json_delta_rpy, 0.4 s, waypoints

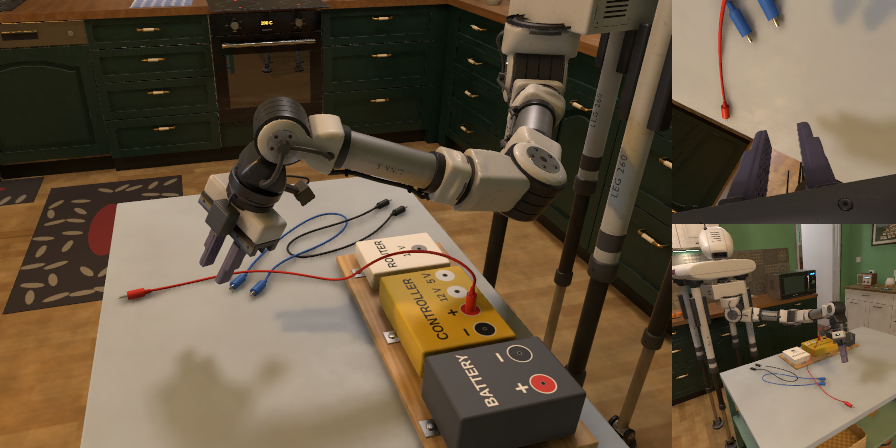R 906 154 106, 38 -23 -89, -35 86 -37, 26. Base. Camera 1036 821 544, -37 -79 -49, -91 42 0

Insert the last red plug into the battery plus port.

{"arm": {"position": {"x": 76.8, "y": -106.8, "z": -19.0}, "rotation": {"roll": 17.5, "pitch": -0.5, "yaw": -18.6}}, "base": {"forward": -0.1, "left": -0.1, "turn_left": 0.0}}
